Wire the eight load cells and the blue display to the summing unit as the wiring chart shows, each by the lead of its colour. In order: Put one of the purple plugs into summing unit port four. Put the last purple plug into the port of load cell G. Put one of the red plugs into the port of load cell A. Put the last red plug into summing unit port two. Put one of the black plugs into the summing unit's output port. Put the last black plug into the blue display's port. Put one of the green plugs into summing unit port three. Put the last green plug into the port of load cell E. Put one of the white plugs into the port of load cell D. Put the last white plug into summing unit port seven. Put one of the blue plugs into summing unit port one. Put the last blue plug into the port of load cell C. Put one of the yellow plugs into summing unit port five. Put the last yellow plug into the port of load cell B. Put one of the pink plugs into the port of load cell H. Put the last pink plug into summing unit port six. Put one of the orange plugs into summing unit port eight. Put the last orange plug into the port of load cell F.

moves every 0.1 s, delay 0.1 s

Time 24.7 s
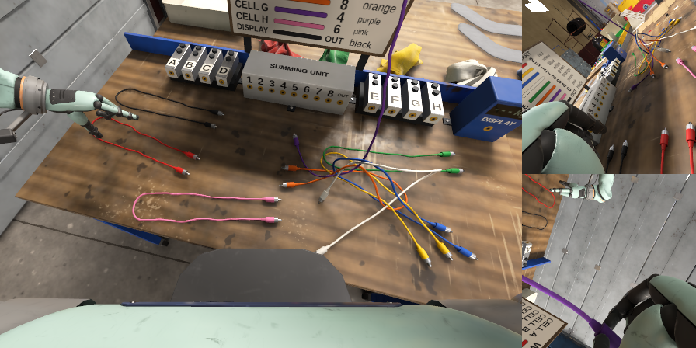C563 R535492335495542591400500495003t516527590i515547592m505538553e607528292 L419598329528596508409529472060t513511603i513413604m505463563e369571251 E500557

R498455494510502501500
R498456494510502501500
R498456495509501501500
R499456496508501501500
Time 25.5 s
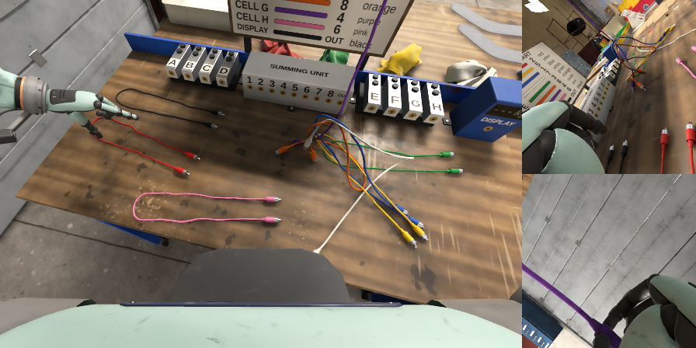C563 R533455333498520598400500498003t516527590i515547592m505538553e594507292 L419598329528596508409529472060t513511603i513413604m505463563e370571251 E500557

R502462498505501500500
R501466497505501500500
R501473497504500501500
R501484498
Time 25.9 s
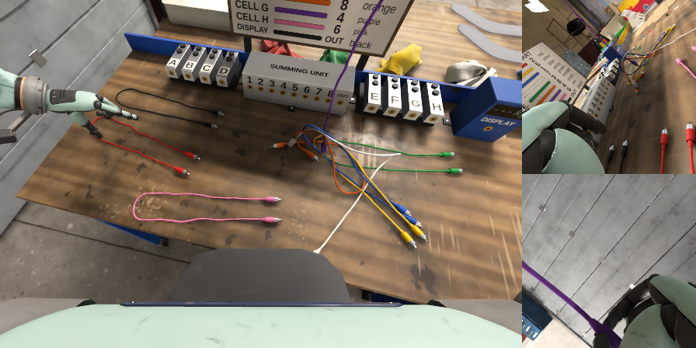C563 R533439333498514599400500498003t516527590i515547592m505538553e586497290 L419598329528596508409529472060t513511603i513413604m505463563e370571251 E500557

hold
hold
hold
R502499498501500500500
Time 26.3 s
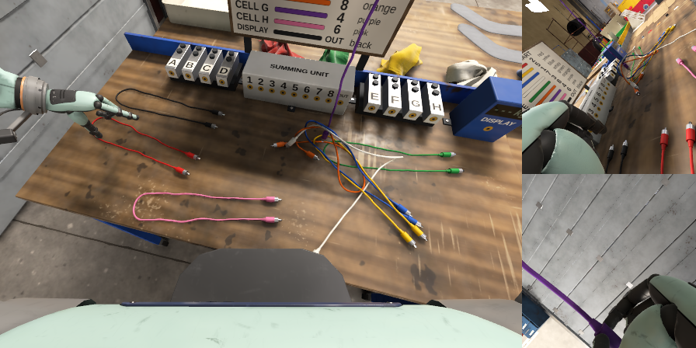C563 R533437333498513599400500498003t516527590i515547592m505538553e584495289 L419598329528596508409529472060t513511603i513413604m505463563e370571251 E500557

hold
hold
hold
hold
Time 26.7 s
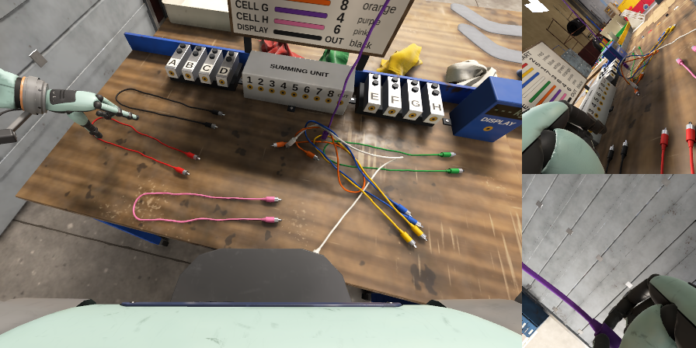C563 R533437333498512599400500498003t516527590i515547592m505538553e584495290 L419598329528596508409530472060t513511603i513413604m505463563e370571251 E500557

hold
hold
hold
hold
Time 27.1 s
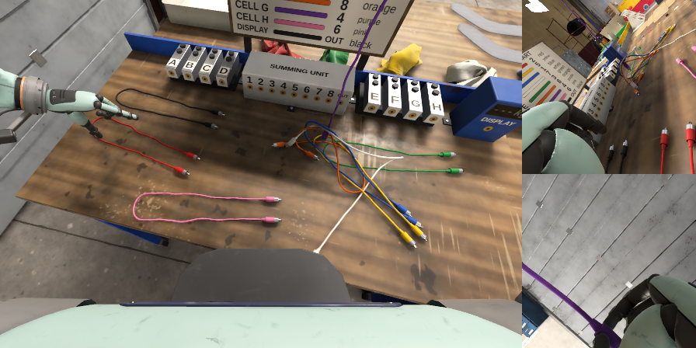C563 R533437333498512599400500498003t516527590i515547592m505538553e584495289 L419598329528596508409529472060t513511603i513413604m505463563e370571251 E500557

hold
hold
hold
hold
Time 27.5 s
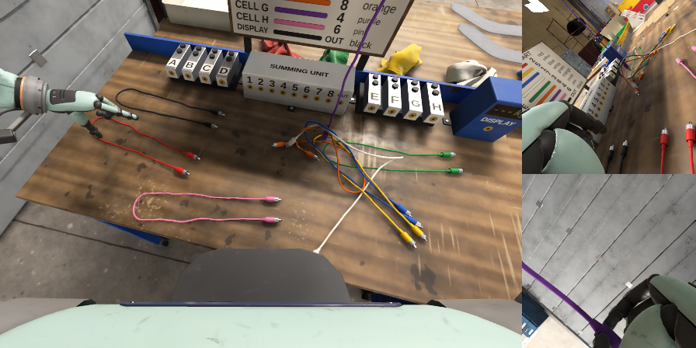C563 R533437333498512599400500498003t516527590i515547592m505538553e584495289 L419598329528596508409529472060t513511603i513413604m505463563e370571251 E500557

hold
hold
hold
hold
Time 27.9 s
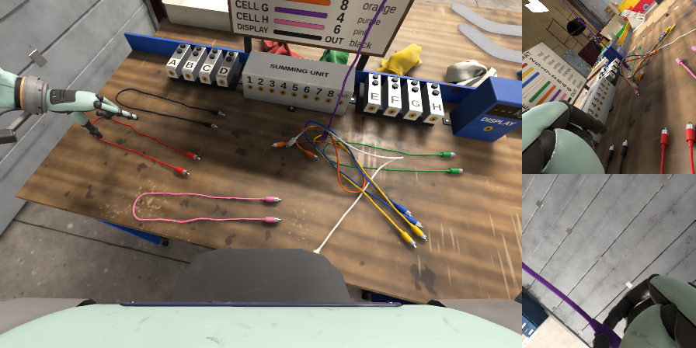C563 R533437333498512599400500498003t516527590i515547592m505538553e584495289 L419598329528596508409530472060t513511603i513413604m505463563e370571251 E500557

R502496498 L501497499
R502491497e499493498 L501491499e501495501
R501486496e501487496 L501485498e502490501
R501485497e502486496 L501485498e503489501
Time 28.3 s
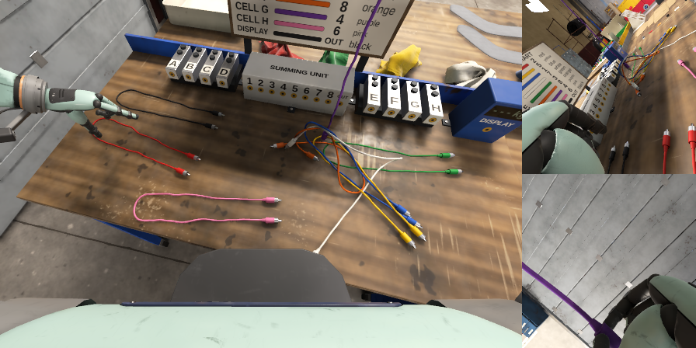C563 R533436333498512599400500497003t516527590i515547592m505538553e584496289 L419597330528596508409530472060t513511603i513413604m505463563e370572251 E500557

R502492499t501520488i505481484e502493499 Le502494501
R502498501
L501498501
R501497500 L501496501
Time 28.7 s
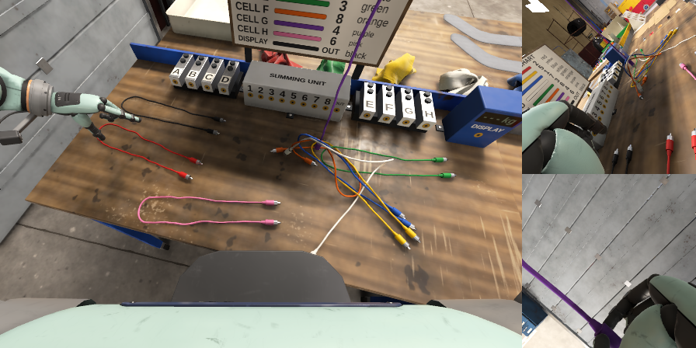C562 R533437335498512599400500498003t515527590i515547592m505538553e585496290 L419598331528596508409530472060t513511603i513413604m505463563e370573254 E500557

R501495498e500497499 L501495499e501498500
R501495496e501496499 L500494497e501497500
R502494496e501496500 L501494497e501496500
R502495497e500497500 L501494498
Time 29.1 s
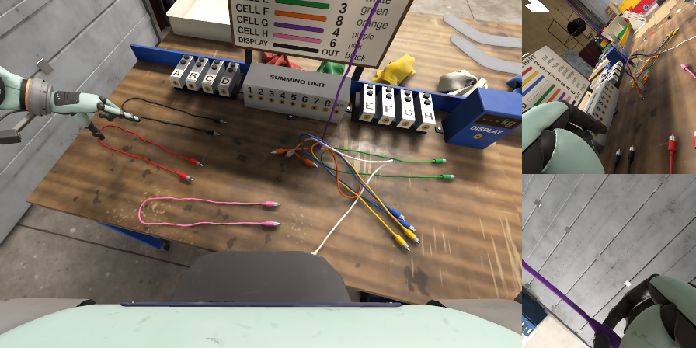C562 R533437335498512599400500498003t515527590i515547592m505538553e585496290 L419598331528596508409530472060t513511603i513413604m505463563e370573253 E500557

R502494499e500496500 L501494500
R501495500e499496500 L501495500
R501494499e500495499 L501494499
R501494498e500496499 L501494499
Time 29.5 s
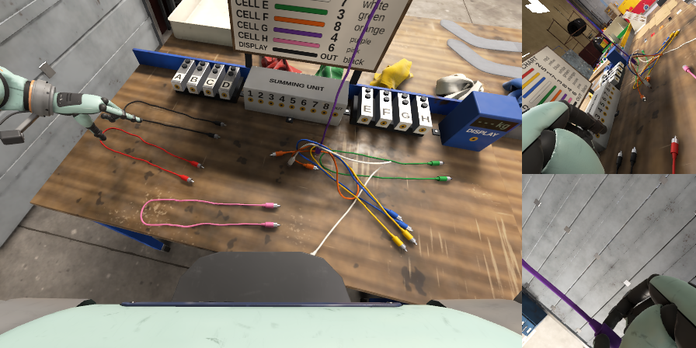C561 R533438336498512599400500498003t515527590i515547592m505538553e585496291 L419599333528596508409530472060t513511603i513413604m505463563e371573255 E500557

R501494497e500496499 L500494499
R502496498e500497500 L500495498
R502496499 L501495498
R502496499
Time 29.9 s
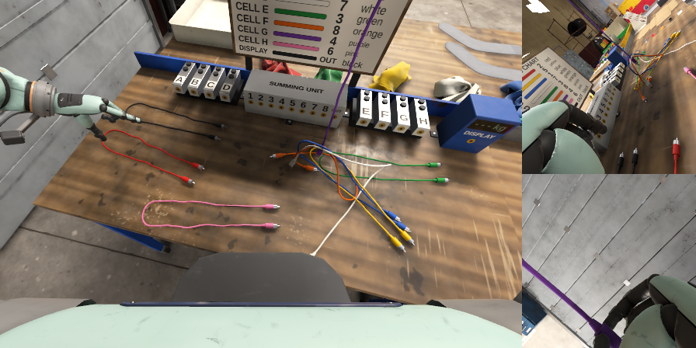C561 R533438337498512599400500498003t515527590i515547592m505538553e585496291 L419599333528596508409530472060t513511603i513413604m505463563e371573255 E500557

hold
hold
R501498498 L501497499
hold
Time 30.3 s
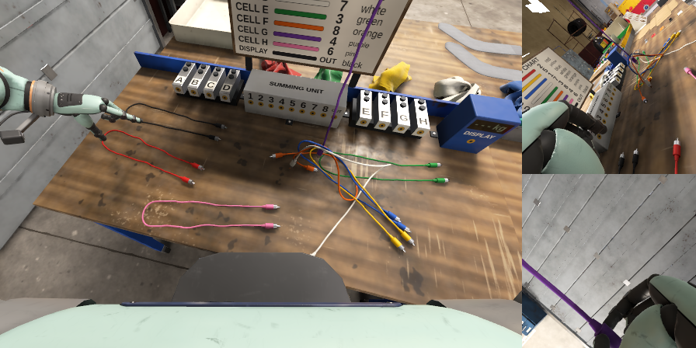C561 R533438337498512599400500498003t515527590i515547592m505538553e585496291 L419598333528596508409529472060t513511603i513413604m505463563e371573255 E500557

L501498499
hold
hold
hold
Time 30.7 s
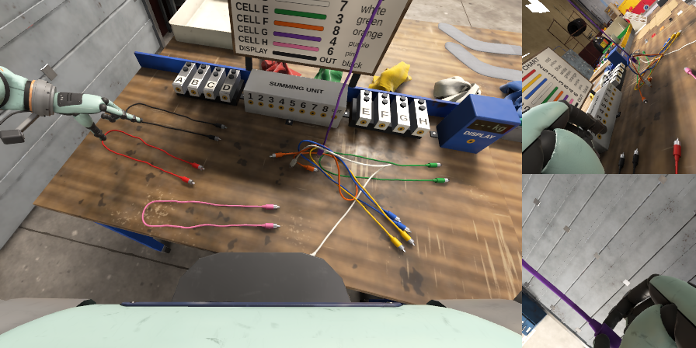C561 R533437337498512599400500498003t515527590i515547592m505538553e585496291 L419598333528596508409529472060t513511603i513413604m505463563e371573255 E500557

hold
hold
hold
hold
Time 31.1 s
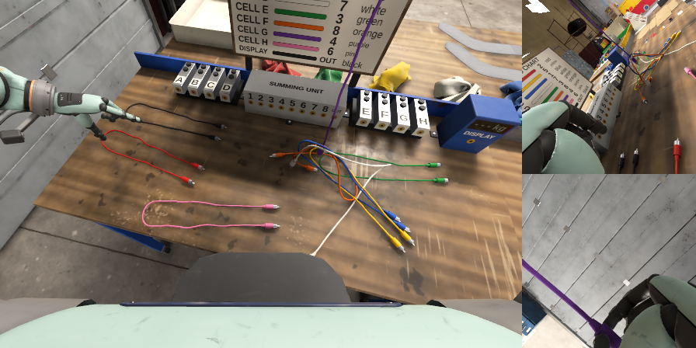C561 R533437337498512599400500498003t515527590i515547592m505538553e585496291 L419598333528596508409530472060t513511603i513413604m505463563e371573255 E500557

hold
hold
hold
hold
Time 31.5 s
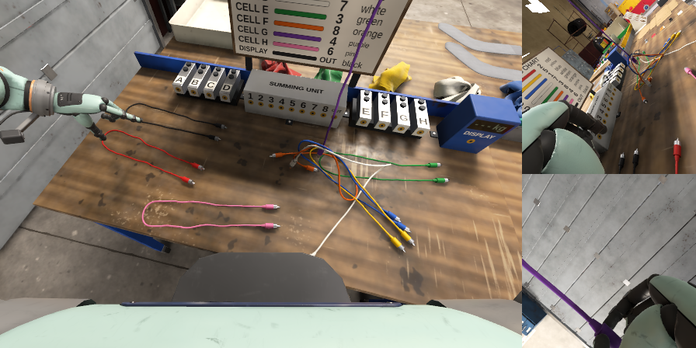C561 R533437337498512599400500498003t515527590i515547592m505538553e585496291 L419598333528596508409529472060t513511603i513413604m505463563e371573255 E500557

hold
hold
hold
hold
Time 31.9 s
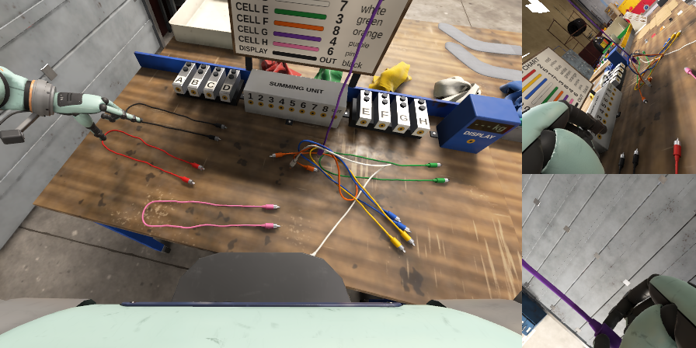C561 R533437337498512599400500498003t515527590i515547592m505538553e585496291 L419598333528596508409529472060t513511603i513413604m505463563e371573255 E500557

hold
hold
hold
hold
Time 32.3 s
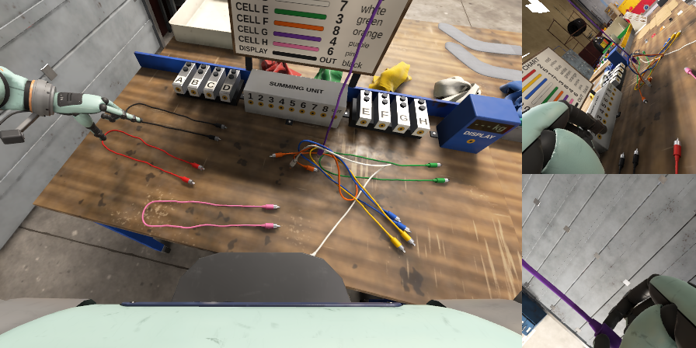C561 R533437337498512599400500498003t515527590i515547592m505538553e585496291 L419598333528596508409530472060t513511603i513413604m505463563e371573255 E500557

hold
hold
hold
hold
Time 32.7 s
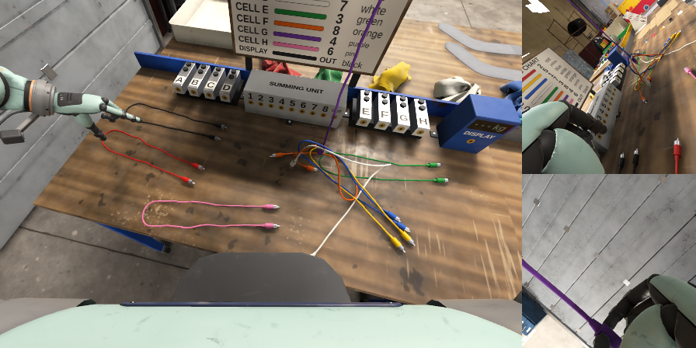C561 R533437337498512599400500498003t515527590i515547592m505538553e585496291 L419598333528596508409529472060t513511603i513413604m505463563e371573255 E500557

hold
hold
hold
hold
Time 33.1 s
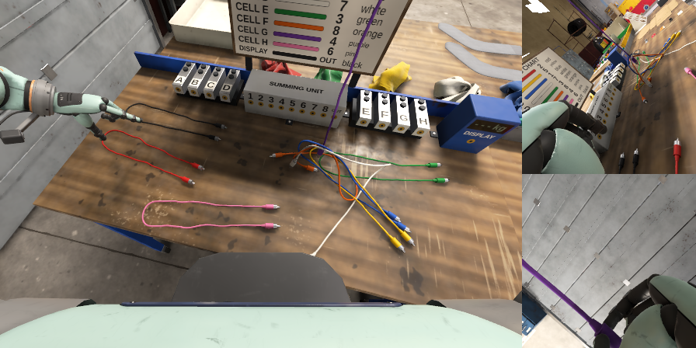C561 R533437337498512599400500498003t515527590i515547592m505538553e585496291 L419598333528596508409529472060t513511603i513413604m505463563e371573255 E500557

hold
hold
hold
hold
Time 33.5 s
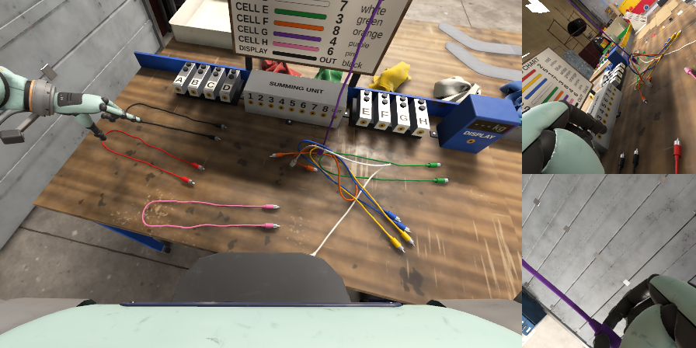C561 R533437337498512599400500498003t515527590i515547592m505538553e585496291 L419598333528596508409530472060t513511603i513413604m505463563e371573255 E500557

hold
hold
hold
hold
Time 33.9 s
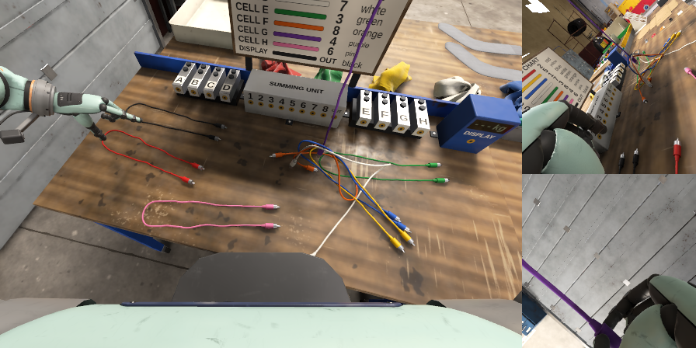C561 R533437337498512599400500498003t515527590i515547592m505538553e585496291 L419598333528596508409530472060t513511603i513413604m505463563e371573255 E500557

hold
hold
hold
hold
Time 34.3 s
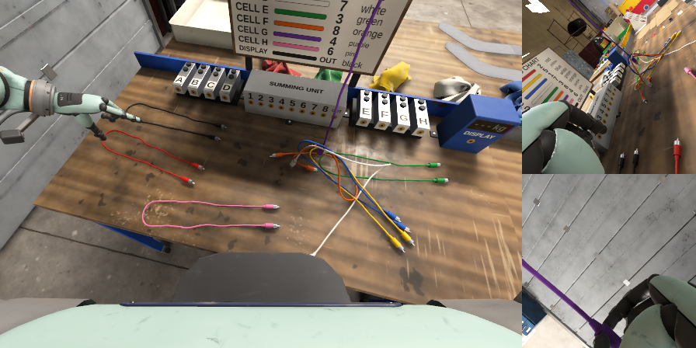C561 R533437337498512599400500498003t515527590i515547592m505538553e585496291 L419598333528596508409529472060t513511603i513413604m505463563e371573255 E500557

hold
hold
hold
hold
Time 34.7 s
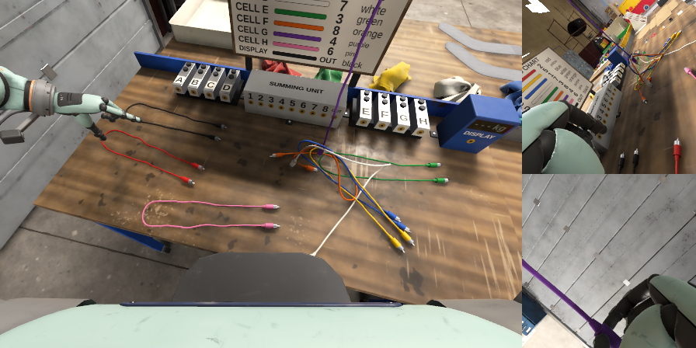C561 R533437337498512599400500498003t515527590i515547592m505538553e585496291 L419598333528596508409530472060t513511603i513413604m505463563e371573255 E500557

hold
hold
hold
hold
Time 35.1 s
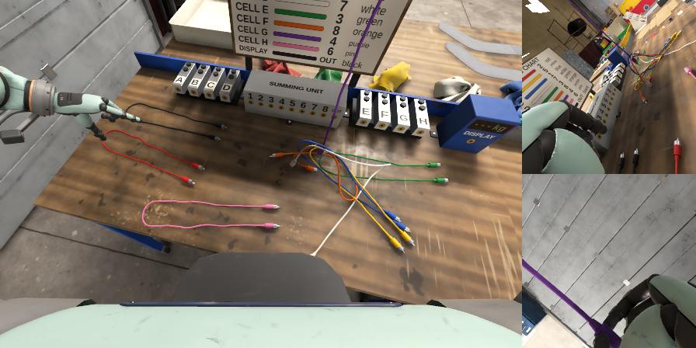C561 R533437337498512599400500498003t515527590i515547592m505538553e585496291 L419598333528596508409530472060t513511603i513413604m505463563e371573255 E500557

hold
Rt500520489
R501495497
R500484492
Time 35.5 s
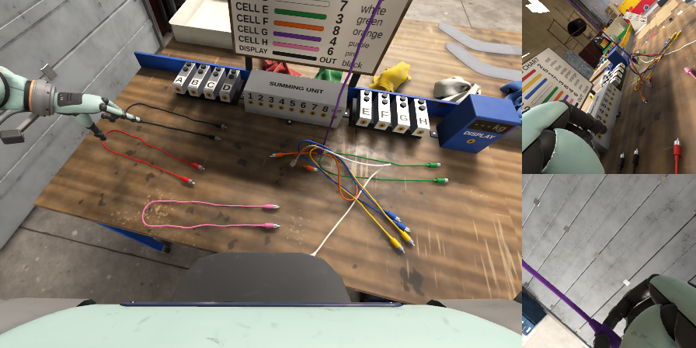C561 R533437337498512599400500498003t515527590i515547592m505538553e585496291 L419598333528596508409529472060t513511603i513413604m505463563e371573255 E500557

R498472486
R496459480
R496454478
R496462481
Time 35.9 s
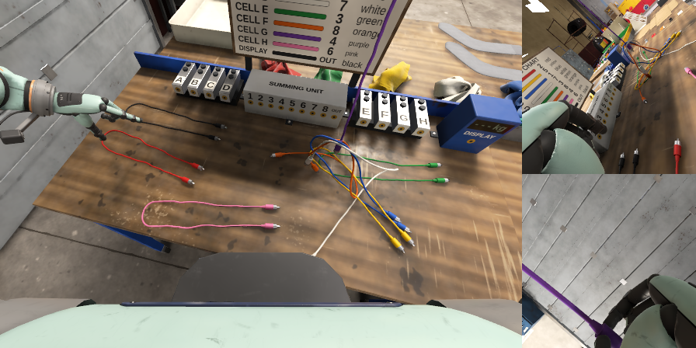C561 R532424331497513599400500497003t514527590i515547592m505538553e577486284 L419598333528596508409529472060t513511603i513413604m505463563e370573255 E500557

R498474487501501500500
R501487494
hold
hold
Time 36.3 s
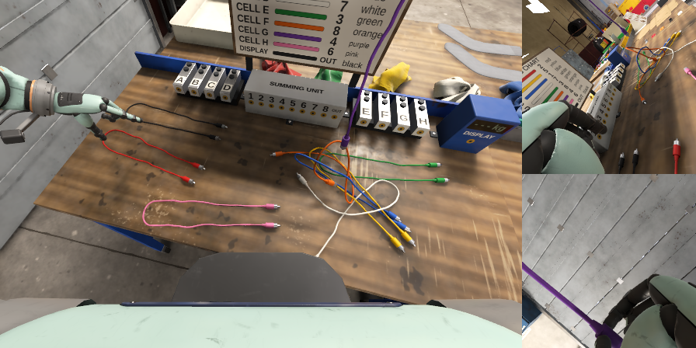C561 R531415328498513599400500498003t514527590i515547592m505538553e568476275 L419598334528596508409530472060t513511603i513413604m505463563e371573256 E500557

hold
hold
hold
hold
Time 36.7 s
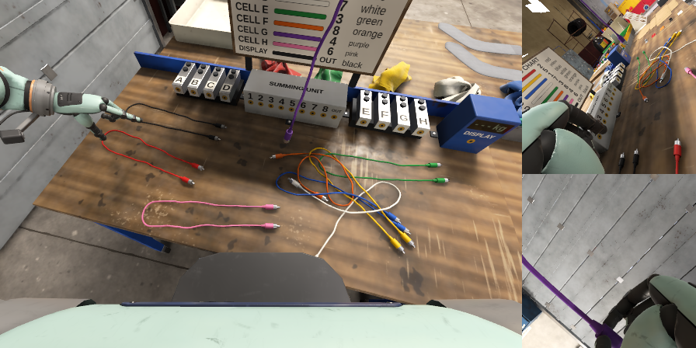C561 R531415328498512599400500498003t514527590i515547592m505538553e568476275 L419598333528596508409529472060t513511603i513413604m505463563e371573255 E500557

hold
hold
hold
hold
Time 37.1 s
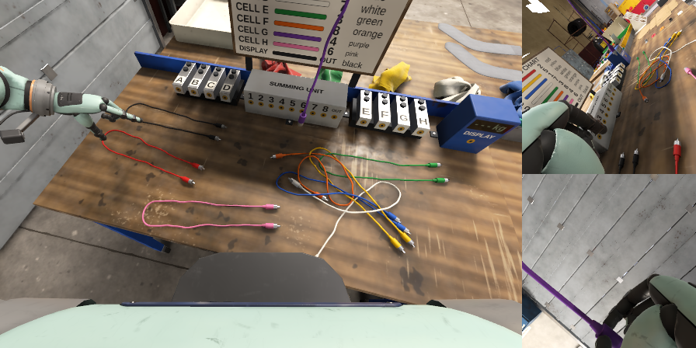C561 R531415328498512599400500498003t513527590i515547592m505538553e568476275 L419598333528596508409529472060t513511603i513413604m505463563e371573256 E500557

hold
hold
hold
hold
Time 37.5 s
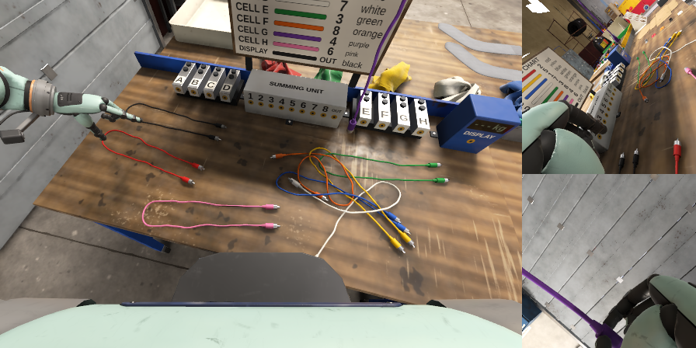C561 R531415327498512599400500498003t513527590i515547592m505538553e568476275 L419598333528596508409530472060t513511603i513413604m505463563e371573256 E500557

hold
hold
hold
hold
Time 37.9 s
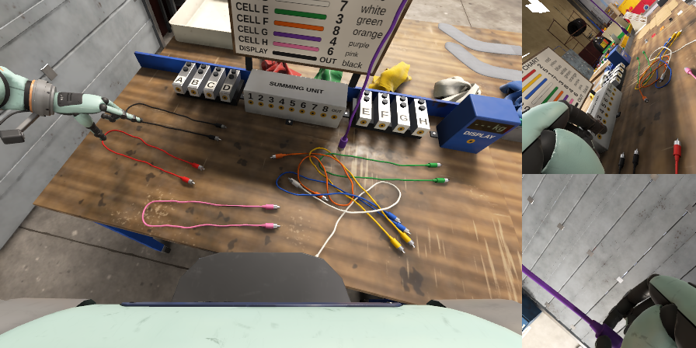C561 R531415328498512599400500498003t513527590i515547592m505538553e568476275 L419598333528596508409529472060t513511603i513413604m505463563e371573256 E500557

Rt503519489i505480483
hold
hold
hold
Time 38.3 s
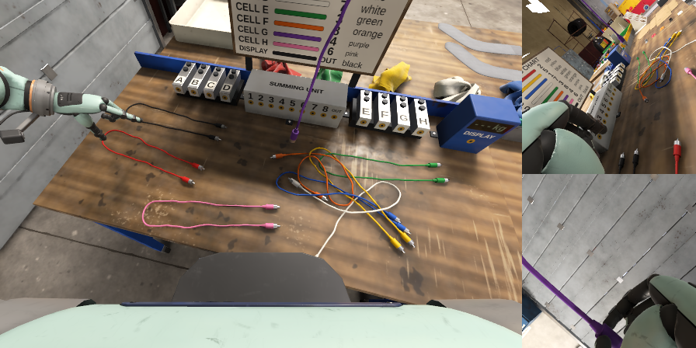C561 R531415328498512599400500498003t514527590i515547592m505538553e568476275 L419598333528596508409530472060t513511603i513413604m505463563e371573256 E500557

hold
hold
hold
hold
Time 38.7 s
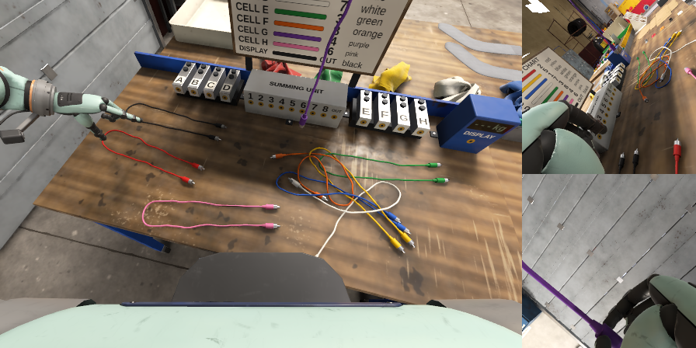C561 R531415328498512599400500498003t514527590i516547592m505538553e568476275 L419598333528596508409530472060t513511603i513413604m505463563e371573256 E500557

hold
hold
hold
hold
